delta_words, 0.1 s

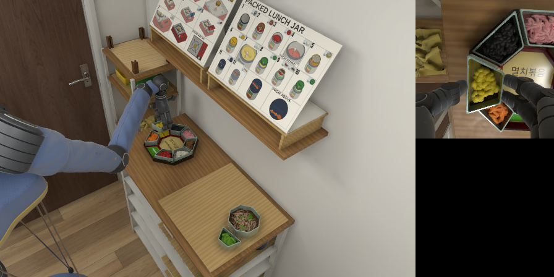R -195 1283 1461, 0 100 1, 53 1 -85, 54, tips 0 -39 176, 15 38 178, -15 38 178. Base. Camera 1369, 3 69 72, 100 -4 0

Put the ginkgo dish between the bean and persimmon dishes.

R left 2 down 15 away 1 tipaway 0 close 16t500517496i500486497m500486497 B500500500
